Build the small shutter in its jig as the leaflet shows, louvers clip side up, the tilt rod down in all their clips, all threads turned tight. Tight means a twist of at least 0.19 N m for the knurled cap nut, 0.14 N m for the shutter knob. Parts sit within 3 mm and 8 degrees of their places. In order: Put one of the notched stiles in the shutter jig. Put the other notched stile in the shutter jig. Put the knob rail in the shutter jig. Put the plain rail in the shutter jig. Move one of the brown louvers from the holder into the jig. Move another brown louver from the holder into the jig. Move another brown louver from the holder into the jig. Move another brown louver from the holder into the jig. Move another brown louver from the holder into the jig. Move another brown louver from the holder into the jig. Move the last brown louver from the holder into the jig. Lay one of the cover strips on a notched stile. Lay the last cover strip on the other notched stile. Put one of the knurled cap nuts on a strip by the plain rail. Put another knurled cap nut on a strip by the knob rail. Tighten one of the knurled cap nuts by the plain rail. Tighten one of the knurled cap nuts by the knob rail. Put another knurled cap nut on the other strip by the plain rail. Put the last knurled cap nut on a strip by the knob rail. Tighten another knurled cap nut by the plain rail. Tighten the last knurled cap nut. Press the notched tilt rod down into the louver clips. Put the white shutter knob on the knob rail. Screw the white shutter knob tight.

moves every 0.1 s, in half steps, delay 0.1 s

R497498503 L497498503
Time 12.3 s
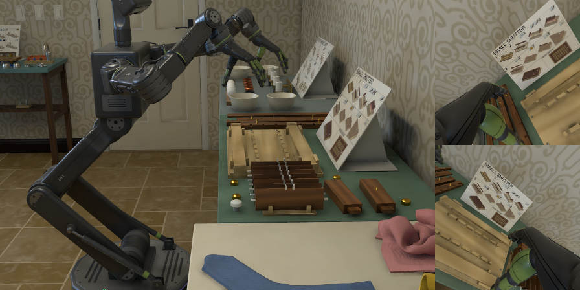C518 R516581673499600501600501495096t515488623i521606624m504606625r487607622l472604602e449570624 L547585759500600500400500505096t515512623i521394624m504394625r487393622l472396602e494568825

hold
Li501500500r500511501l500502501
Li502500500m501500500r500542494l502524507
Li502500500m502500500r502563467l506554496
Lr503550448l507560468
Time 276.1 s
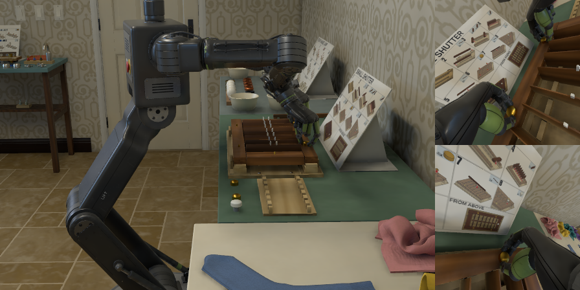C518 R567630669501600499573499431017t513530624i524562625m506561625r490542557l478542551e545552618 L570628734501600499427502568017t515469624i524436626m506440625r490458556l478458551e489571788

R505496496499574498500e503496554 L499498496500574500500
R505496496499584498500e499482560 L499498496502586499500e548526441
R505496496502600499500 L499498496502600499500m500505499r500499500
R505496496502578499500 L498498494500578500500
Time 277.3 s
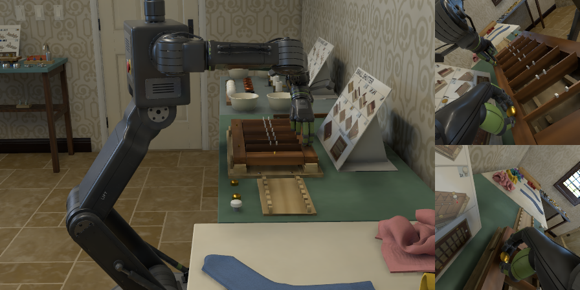C518 R567629669500600498502498400020t513527624i524562625m506562625r490543556l478542551e545552629 L570628733500600498497502600019t514472625i524436626m506439625r490457556l478458551e500575776

R500486497500420500500e500458474 L498486501502420499500t501503500i500495500m500496500
R497490497500418500500 L496490501500418500500i500498500m500495500r500501501l500501501
R497494500500420500500m500502500 L497494500500420500500r500503503l500500503
R499498498500424500500t501501500r500499502l500500503 L496496498500422500500t500499500i500501500r500502506l500501504
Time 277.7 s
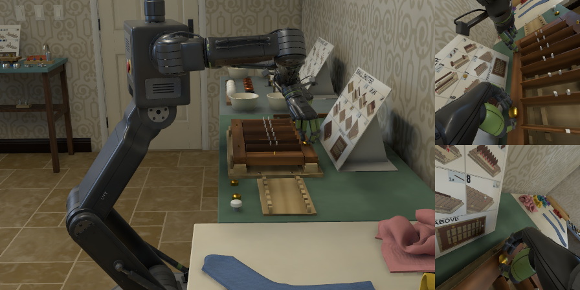C518 R567627669501600499551498414025t513525624i524566625m506566625r490543556l478542551e545546624 L570626733501600500449501586027t515474624i524431626m506435625r490458556l478458551e491574785

R500498497500426500500i500501500r500498506l501498505 L497496497499424498500t500499500l501503504
R499498498501426502500r500499504l501497506 L497498500499426498500r500500503l501502505
R497498500501424502500t501500500r500499506 L497498500498422501500r500500502
R499498498500420500500r500499505l500500502 L497498500500418500500r500500502
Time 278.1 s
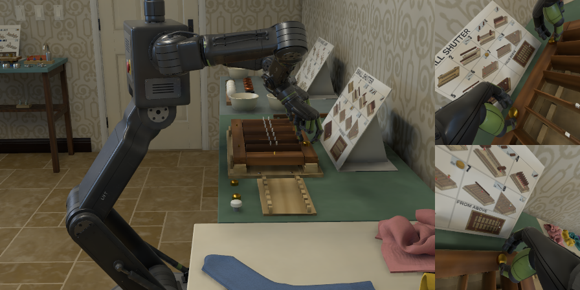C518 R568627669501600500590499456026t514526624i524567625m506567625r490541561l479540556e544540613 L570626733502600500410502544027t515474625i524432626m506432625r490460562l478461557e486573790

R496500498500414500500r500498503l500500502e482498420 L497498500500412500500r500500502l500500502
R496502498501404502500r500500502 L496500498500402500500r500500502
R499504498501394502500r500500501 L497502497501392502500r500500502
R500506497503398500500 L497506497501394502500
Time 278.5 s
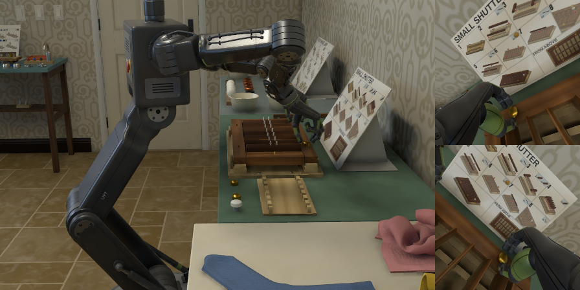C518 R567627669500600500598499522026t515526624i524567625m506567625r490540565l478539559e540539597 L569626734502600499402502479027t515474625i524432626m506432625r490460565l478461560e490578784

R499508498503404500500 L496508498503400500500
R500506500502430499500 L494508499503428500500
R503498500502466499500 L496504501501466502500
hold
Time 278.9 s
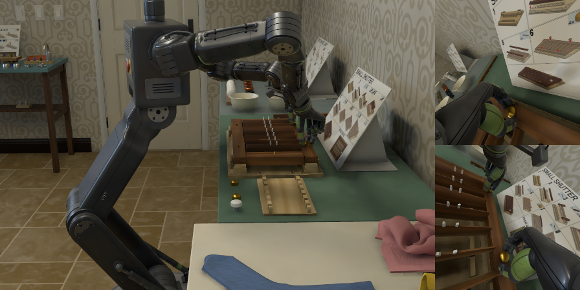C518 R567629669500600502561499579026t515526624i524567625m506567625r490540566l478539559e536533592 L569628733503600501438502421027t515474625i524432626m506432625r490460566l478461560e499585769

L495498504501498502500
hold
hold
Rt500504500i500497500m500495500 Lt500494500i500506500m501504500
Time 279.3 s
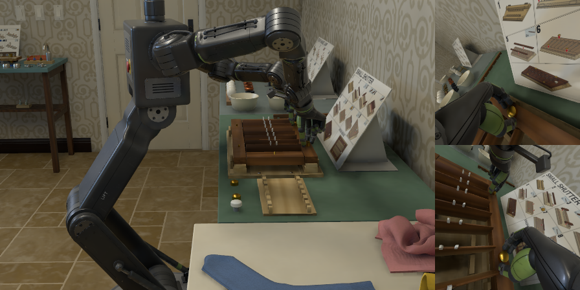C518 R567629669500600502558498581026t515526624i524567625m506567625r490540566l478539559e536531592 L569628734502600501442502419027t515474625i524432626m506432625r490460566l478461560e500585768

hold
Rt500504500i500497500m500495500 Lt500495500i500507500m500505500
Rt500499500i500501500m500495500 Lt500500499i500502499m500505500
Rm500495500 Lm500505500
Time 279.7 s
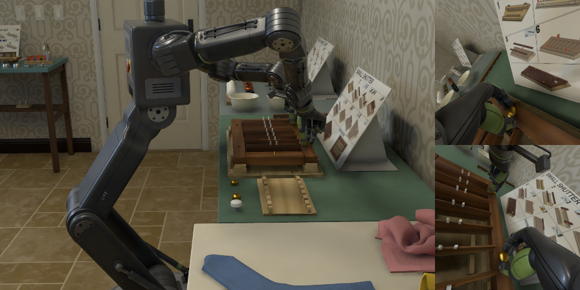C518 R567629669500600502559498581020t515529624i524565625m506562625r490540566l478539559e536531592 L569628733501600501442502419020t515471625i524436626m506437625r490460566l478461560e500585768

Rt501504499i499498500m500499499 Lm500505500
Rt501510498i499495499m500497498r500500498l500500498 Lt501493499i499505499m500501499
Rt501509498i499496499m500498498r500500497l501500497 Lt501486497i499507498m500502498r500499498l501500497
R496498501m500497498r500500497 Lt501485496i499508498m499503497r500500497
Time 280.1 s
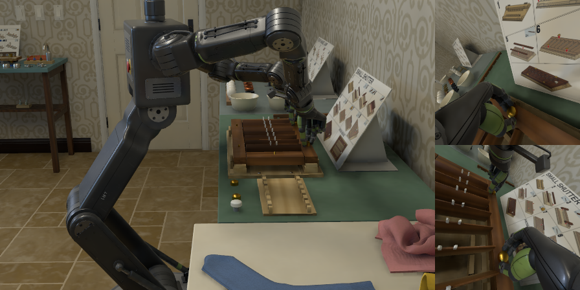C518 R567629669500600502559498581018t515530624i523564625m506561625r490540565l478539558e536531592 L569628734501600501442502419019t515471624i524437626m507439625r490460566l478461560e500585768

Rt501509498i500496499m500496498r500500497l501501498 Lm499505498r500500497
R497500503500520500500t501510497i500495499m500495498r500500497l501500498 L498498501500520500500i498509498r500500497l501500497
R495500504500556500500t501511497r500500497l500500498e503552482 L500498500500558500500t502487497r500500497e476482547
R496500501500584500500t502512497i499495499r500500497l500500498 L501498502498584501500r500500497l501499498
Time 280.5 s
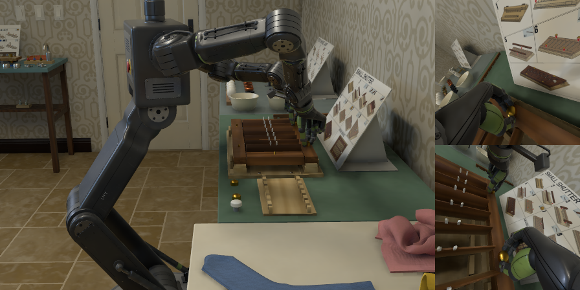C518 R567629669500600502563498577017t514530624i524564625m506561624r490540561l479540555e536534591 L569628733501600501437502422017t514470624i524437626m506440625r490460562l479461556e499585769

R497500503500600500500t503514496i499494498m499494498l500500498e522542534 L501498502497598500500t502486496r500500497l500500498
R498500504499608498500t504515496i499493498m499493498r500501498l500501498 L500500500497606500500l500500498
R500498503499602498500t504516495r500501498l500501498 L500498500499600498500t502485496i499510497m500505498r500499497l500500498
R501498502499594498500t505516495 L502498499499592498500t502483495i498511496m500506497l500499498e477460539
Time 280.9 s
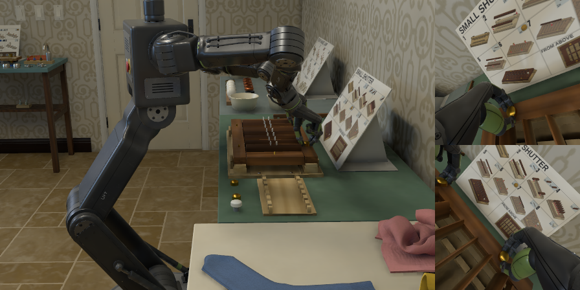C518 R567630669500600501598499517016t513530624i524563625m506560625r490540558l479540553e540543596 L569628733501600501402501483017t514470624i524437626m506440625r490460559l479460553e490579784

R501498502499584498500r499501499l500501499 L500500497498584501500
R501498502499578498500 L500498497497578500500r500499499l500499499
R503498500499574498500 L500498497499574498500l500499499
R503498500500572497500t506517495r500502499 L500498497499572498500
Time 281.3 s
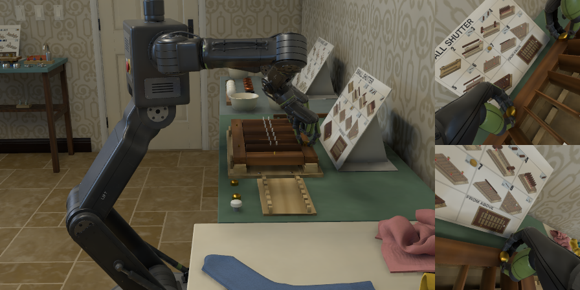C518 R567630669500600499586499449016t513530624i524562625m506559625r490541557l478542551e544550614 L570628733501600499414501552016t514470624i524437626m505440624r490459557l478459551e487572789

R504498499502574499500 L500498497500572500500r499498499
R504498499500576500500e503506554 L499498496500574500500
R504498499499582498500e500488561 L499498496500580500500
R506496498500594497500 L499498496500594500500
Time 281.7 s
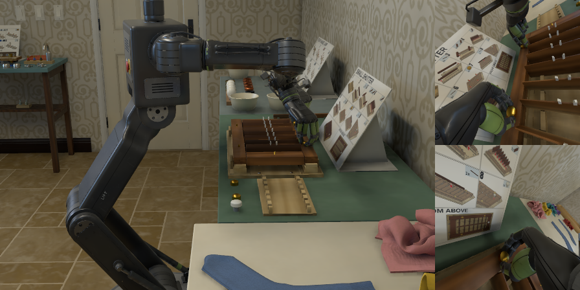C518 R566630669500600499546499411016t512530624i524562625m506559625r490543556l478542551e545551625 L570628733500600499454501589016t514470624i524437626m505440624r490457556l478459551e494574783

R505496496500594497500t507518495m500495498 L498498494500594500500
R505498496500558500500e497504525 L498498494499558498500
hold
R503496495500504497500
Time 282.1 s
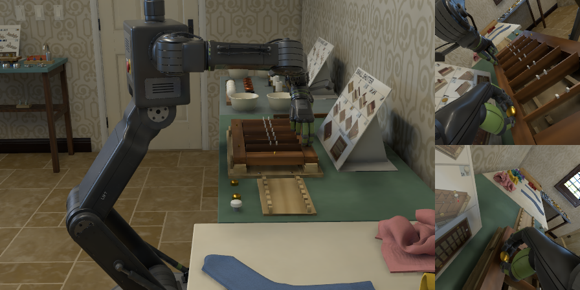C518 R566630669498600498496498400016t512531624i524563625m505560625r490543556l478542551e544553631 L570628733500600498505502600016t514470624i524437625m505441624r490457556l478459551e502573772

Rt508517495i498493498m500494497
hold
Rt505512497i499495499m500496498 Lt502487497i499508498m500503499
R506496495499494498500t501504499i500498500m500499500 L497496497503494500500t501496499i500502499m500501499
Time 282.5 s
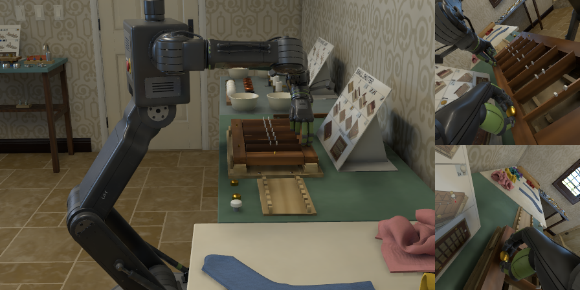C518 R566630669499600498495498400016t514530624i523563625m505560625r490543556l478542551e544553630 L570628733500600498505502600016t514470624i524437625m505441624r490457556l478459551e503573772

R506494495499482498500t499499500i501501500m500502500 L497494497503480500500t500501500i500499500m500499500
R505490496502454499500t500497500i501503500m500504500 L499490498500452500500t500503500i500496500m500497500
R503486495502426499500t501497500i501504500m500504500 L498486501500426500500t500503500i500495500m500496500
R499488496500418500500i500501500 L497488503502418499500
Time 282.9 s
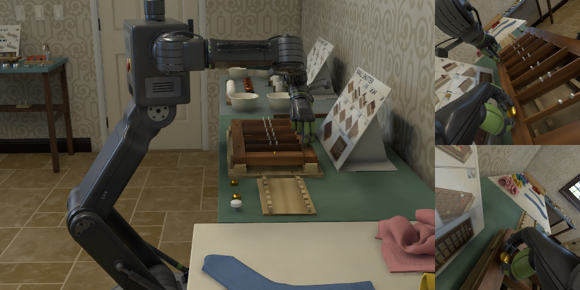C518 R567629669500600499520499402023t513526624i524565625m505563625r490543556l478542551e545549627 L570627733500600499479501598022t513473625i524435625m505438624r490457556l478459551e496574780

R496492498500420500500 L496492501500418497500t501501500m500497501r500502502l500501502
R497494500500422500500 L497494500499420498500m500497501r500501504l500501503
R499496498500424500500i500501500m500503500r500498503l501498502 L497496500498424501500i500501500m501497501r500503504l501502506
R500500497500426500500t501500500m501503500r500497504l501497503 L499498498498426501500t501500500r500501506l500500504
